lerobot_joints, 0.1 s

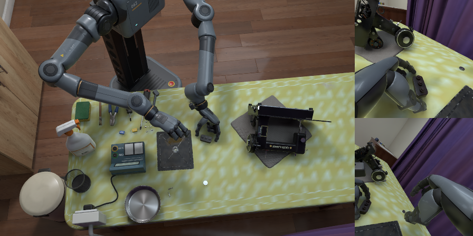R joints 2 86 -21 117 9 -25 76, 612 -350 912, 51 4 -86, 86 8 51, 26, tips 17 17 124, 26 75 125, 6 44 75, -13 40 67. L joints 76 1 -78 41 -147 42 -56, 673 -224 751, 26 -63 -73, -89 -45 7, 50, tips 17 -1 123, 28 -91 125, 6 -44 75, -13 -40 67. Torso joints 551. Camera 894 -682 1994, -28 32 -90, 77 64 -1
{"right_j1.pos": 2.2, "right_j2.pos": 85.7, "right_j3.pos": -21.0, "right_j4.pos": 116.9, "right_j5.pos": 8.8, "right_j6.pos": -24.7, "right_j7.pos": 76.3, "right_grip.pos": 27, "right_thumb_x.pos": 17.0, "right_thumb_y.pos": 17.2, "right_thumb_z.pos": 123.5, "right_index_x.pos": 26.1, "right_index_y.pos": 75.2, "right_index_z.pos": 125.1, "right_middle_x.pos": 5.6, "right_middle_y.pos": 43.6, "right_middle_z.pos": 74.7, "right_ring_x.pos": -13.1, "right_ring_y.pos": 40.3, "right_ring_z.pos": 66.9, "left_j1.pos": 76.2, "left_j2.pos": 0.5, "left_j3.pos": -78.0, "left_j4.pos": 41.1, "left_j5.pos": -146.8, "left_j6.pos": 41.7, "left_j7.pos": -55.8, "left_grip.pos": 52, "left_thumb_x.pos": 17.1, "left_thumb_y.pos": -1.0, "left_thumb_z.pos": 123.5, "left_index_x.pos": 27.6, "left_index_y.pos": -90.9, "left_index_z.pos": 124.8, "left_middle_x.pos": 5.6, "left_middle_y.pos": -43.9, "left_middle_z.pos": 74.9, "left_ring_x.pos": -13.1, "left_ring_y.pos": -40.2, "left_ring_z.pos": 67.1, "t1.pos": 550.6}

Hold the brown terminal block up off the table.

{"right_j1.pos": 2.3, "right_j2.pos": 85.7, "right_j3.pos": -21.0, "right_j4.pos": 116.8, "right_j5.pos": 8.8, "right_j6.pos": -24.7, "right_j7.pos": 76.3, "right_grip.pos": 26, "right_thumb_x.pos": 17.0, "right_thumb_y.pos": 18.8, "right_thumb_z.pos": 123.5, "right_index_x.pos": 25.9, "right_index_y.pos": 73.7, "right_index_z.pos": 125.1, "right_middle_x.pos": 5.6, "right_middle_y.pos": 43.5, "right_middle_z.pos": 74.4, "right_ring_x.pos": -13.3, "right_ring_y.pos": 40.1, "right_ring_z.pos": 66.8, "left_j1.pos": 76.2, "left_j2.pos": 0.4, "left_j3.pos": -78.0, "left_j4.pos": 40.9, "left_j5.pos": -146.8, "left_j6.pos": 41.6, "left_j7.pos": -56.0, "left_grip.pos": 51, "left_thumb_x.pos": 16.1, "left_thumb_y.pos": -2.9, "left_thumb_z.pos": 123.4, "left_index_x.pos": 27.6, "left_index_y.pos": -88.8, "left_index_z.pos": 124.8, "left_middle_x.pos": 5.6, "left_middle_y.pos": -43.9, "left_middle_z.pos": 74.8, "left_ring_x.pos": -12.9, "left_ring_y.pos": -39.4, "left_ring_z.pos": 67.2, "t1.pos": 550.6}
